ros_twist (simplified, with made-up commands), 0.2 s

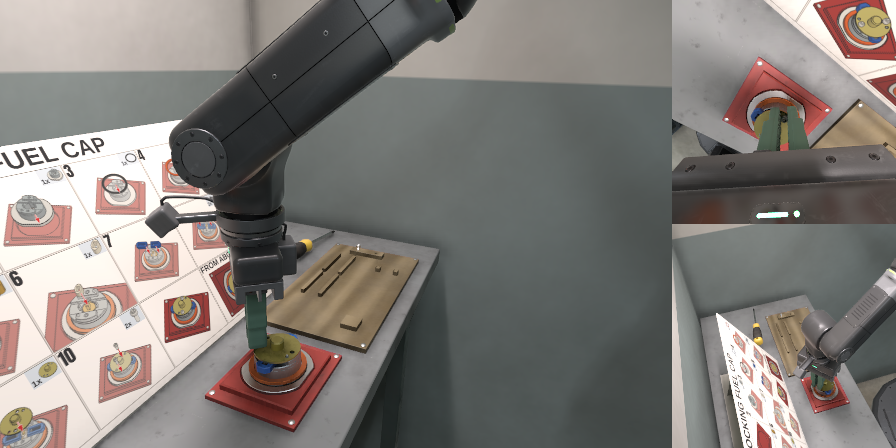R 597 157 50, 1 0 -100, 77 -63 1, 8. Base. Camera 295 455 344, 51 -78 -35, -83 -56 2

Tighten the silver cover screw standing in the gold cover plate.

twist: {linear: {x: 0.008, y: -0.008, z: 0.000}, angular: {x: 0.04, y: 0.01, z: -2.14}}
gripper: {position: 0.005}
cmd_vel: {linear: {x: 0.000, y: 0.000}, angular: {z: 0.00}}
